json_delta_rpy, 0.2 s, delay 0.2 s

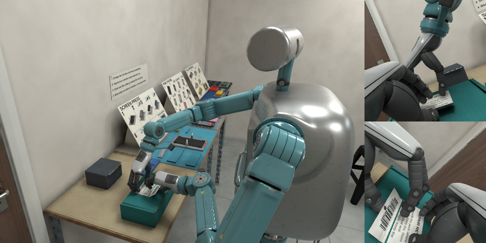R 504 85 85, 0 1 -100, 23 97 1, 36, tips 16 21 124, 21 72 125, 4 72 125. L 444 84 94, 57 -28 -77, -82 -24 -52, 20, tips 14 -28 124, 21 -63 126, 5 -63 125. Base. Camera 109 790 702, 29 -87 -39, -95 -33 3

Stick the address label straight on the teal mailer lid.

{"right": {"grip": 0.36, "index": {"index_x": 0.2, "index_y": 1.1, "index_z": 0.1}}, "left": {"position": {"x": -8.9, "y": 0.1, "z": 1.8}, "rotation": {"roll": -0.1, "pitch": 3.9, "yaw": 0.2}, "grip": 0.28}}
